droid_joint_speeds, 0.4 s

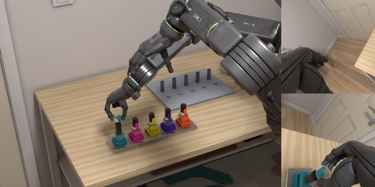R joints 101 4 -118 71 72 -51 73, 632 47 116, 0 0 -100, 99 13 0, 22, tips 12 21 104, 20 55 106, 6 55 106, -8 35 48, -18 34 44. L joints 166 45 -131 117 105 -81 78, 433 218 412, 0 0 -100, -93 -38 0, 81, tips 13 10 103, 18 -89 104, 3 -90 105, -11 -90 102, -24 -88 86. Torso joints 686. Base. Camera 34 1256 993, 33 -80 -51, -93 -36 -4

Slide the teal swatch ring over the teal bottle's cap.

[-0.01, -0.01, 0.00, -0.01, -0.03, -0.01, 0.02, 0.92, 0.000, 0.000, 0.000, 0.000, -0.002, -0.002, 0.000, 0.000, 0.000, 0.000, 0.000, 0.000, 0.000, 0.000, 0.000, 0.00, 0.00, 0.00, 0.00, 0.00, 0.00, 0.00, 0.00, 0.000, 0.000, 0.000, 0.000, 0.000, 0.000, 0.000, 0.000, 0.000, 0.000, 0.000, 0.000, 0.000, 0.000, 0.000, 0.000, 0.000, 0.000, 0.000]
